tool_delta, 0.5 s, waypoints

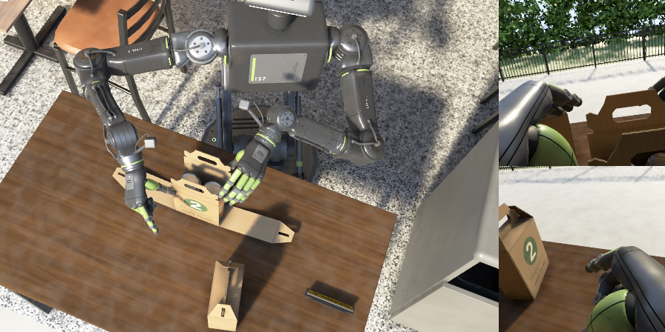R -157 1335 514, 65 72 -26, -32 -6 -95, 71, tips 16 -12 123, 16 106 124, 6 43 74, -10 40 66, -22 40 59. L 6 1283 576, -61 71 -35, 9 50 86, 96, tips 15 12 123, 21 -104 125, 4 -106 125, -13 -107 122, -28 -104 102. Base. Camera 1511, 5 90 44, 100 -5 0

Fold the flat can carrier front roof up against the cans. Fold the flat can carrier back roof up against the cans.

R502496500501500500502t501498499m500501499r500500500l500500500 L499493502501499499500t501495501i499498500m500501500r500500500l500500500 B500500500
